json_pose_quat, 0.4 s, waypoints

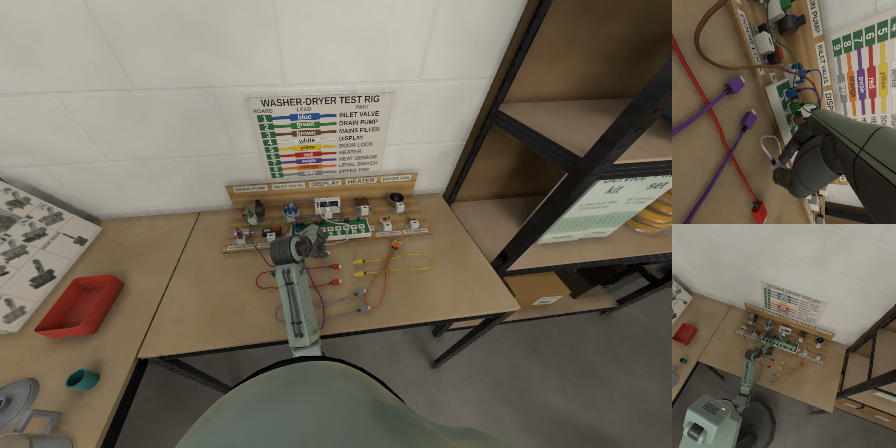R 599 -126 858, -2 -58 -82, 100 -4 0, 0, tips 20 44 147, 22 69 149, 8 54 76, -13 51 67. Base. Head -17 46. Camera 107 -23 1516, 67 -20 -72, -29 -96 0
{"arm": {"position": [0.599, -0.126, 0.858], "rotation": [0.212, 0.687, 0.661, -0.218], "gripper": 0.000, "thumb": [0.020, 0.044, 0.147], "index": [0.022, 0.069, 0.149], "middle": [0.008, 0.054, 0.076], "ring": [-0.013, 0.051, 0.067]}, "base": [0.000, 0.000, 0.000], "head": [-0.296, 0.800]}

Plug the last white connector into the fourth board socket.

{"arm": {"position": [0.607, -0.163, 0.840], "rotation": [0.241, 0.601, 0.739, -0.188], "thumb": [0.023, 0.064, 0.140], "index": [0.025, 0.051, 0.141], "middle": [0.008, 0.054, 0.077], "ring": [-0.013, 0.052, 0.067]}}
